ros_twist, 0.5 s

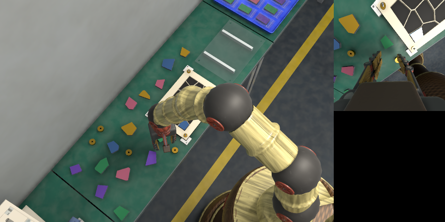R 501 -112 63, -1 -1 -100, -80 -61 1, 51. Base. Camera 261 308 1520, 18 -34 -92, -92 -40 -3

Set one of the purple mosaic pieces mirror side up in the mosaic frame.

twist: {linear: {x: 0.038, y: 0.138, z: 0.000}, angular: {x: 0.00, y: 0.00, z: -0.82}}
gripper: {position: 0.051}
cmd_vel: {linear: {x: 0.000, y: 0.000}, angular: {z: 0.000}}
